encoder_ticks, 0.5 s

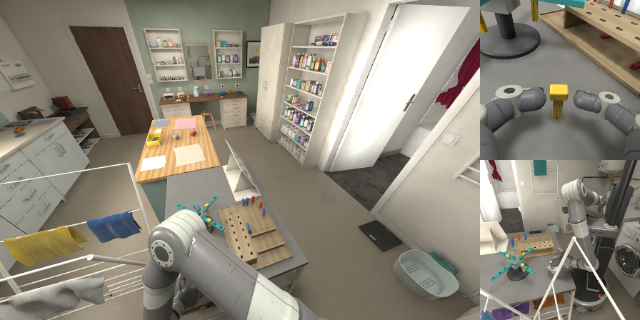R joints -65 64 26 116 -129 111 -131, 314 384 916, 91 -17 -37, -17 -98 1, 29, tips 0 -28 158, 30 124 157, 0 25 160, -30 122 159. Torso joints 852. Base. Camera 27 170 1737, 80 12 -58, 14 -99 0
1311,2772,2347,3365,583,3316,553,29,0,-28,158,30,124,157,0,25,160,-30,122,159,852,0,0,2048

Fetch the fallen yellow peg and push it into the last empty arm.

1304,2726,2374,3387,610,3336,527,30,0,-28,158,30,124,157,0,25,160,-30,126,156,851,0,0,2048
